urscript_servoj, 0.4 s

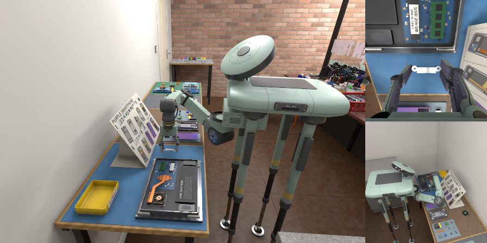R joints 49 105 -59 134 -57 99 -4, 489 115 51, 0 1 -100, 99 11 0, 65. Torso joints 521. Base. Camera 262 961 651, 16 -88 -45, -98 -18 0
servoj([0.8562, 1.8365, -1.0351, 2.3444, -1.0023, 1.7346, -0.0712])
rq_move(117)
set_torso([0.521])
set_base([0.000, 0.000, 0.0000])

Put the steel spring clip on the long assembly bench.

servoj([0.9142, 1.7916, -1.1185, 2.4156, -1.0858, 1.6888, -0.1009])
rq_move(137)
set_base([0.000, 0.000, 0.0001])
